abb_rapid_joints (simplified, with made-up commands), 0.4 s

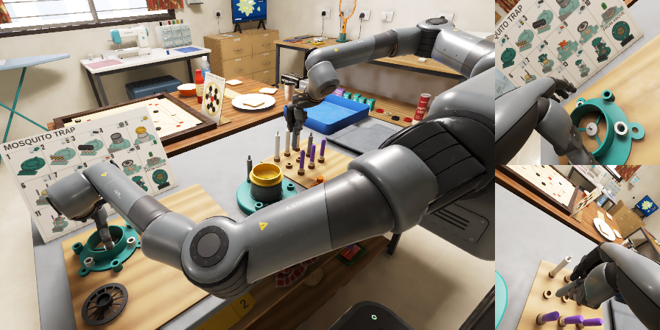R joints 90 53 -82 101 -119 78 -93, 566 -50 178, 0 0 -100, 97 -25 0, 9, tips 17 33 123, 25 59 124, 6 59 125, -13 40 60. L joints 27 65 -15 63 74 -55 -14, 617 601 78, -1 0 -100, -100 2 1, 96, tips 17 23 117, 30 -116 118, 6 -117 119, -19 -117 115. Torso joints 604. Base. Camera -22 574 598, 68 -48 -55, -60 -80 -4
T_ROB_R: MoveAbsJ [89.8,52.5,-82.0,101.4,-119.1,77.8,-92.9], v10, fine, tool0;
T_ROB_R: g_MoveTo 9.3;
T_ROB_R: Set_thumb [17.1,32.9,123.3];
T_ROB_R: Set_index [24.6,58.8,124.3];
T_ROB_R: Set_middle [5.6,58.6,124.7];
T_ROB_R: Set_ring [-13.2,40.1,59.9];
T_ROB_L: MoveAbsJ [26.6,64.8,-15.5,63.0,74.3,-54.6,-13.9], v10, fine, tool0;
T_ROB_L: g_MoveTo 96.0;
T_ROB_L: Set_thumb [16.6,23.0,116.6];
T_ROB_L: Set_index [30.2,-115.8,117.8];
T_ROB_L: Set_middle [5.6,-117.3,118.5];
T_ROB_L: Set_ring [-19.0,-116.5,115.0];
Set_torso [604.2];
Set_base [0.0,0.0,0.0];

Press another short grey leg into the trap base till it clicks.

T_ROB_R: MoveAbsJ [93.7,45.4,-78.6,102.1,-115.6,75.4,-101.7], v300, fine, tool0;
T_ROB_R: g_MoveTo 0.0;
T_ROB_R: Set_thumb [18.1,44.9,119.4];
T_ROB_R: Set_index [23.6,51.8,122.3];
T_ROB_R: Set_middle [5.6,52.6,121.7];
T_ROB_R: Set_ring [-13.2,41.1,57.9];
T_ROB_L: Set_thumb [16.6,22.9,116.0];
T_ROB_L: Set_index [29.7,-115.8,118.1];
T_ROB_L: Set_middle [5.6,-117.4,118.5];
T_ROB_L: Set_ring [-19.4,-116.5,115.0];
